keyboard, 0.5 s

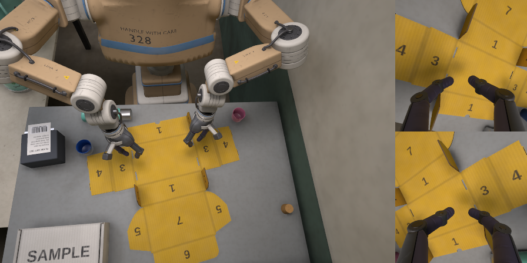R -145 847 225, 21 95 -22, -93 27 25, 24, tips 0 -20 146, 0 21 147. L 76 848 280, -12 95 -28, -76 -27 -59, 24, tips 0 20 146, 0 -21 147. Base. Camera 960, 9 93 35, 99 -10 0

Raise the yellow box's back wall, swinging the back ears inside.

R> d16 f15 s98 q27 j12 x1 L> d35 f14 s89 i5 e20 l12 x1
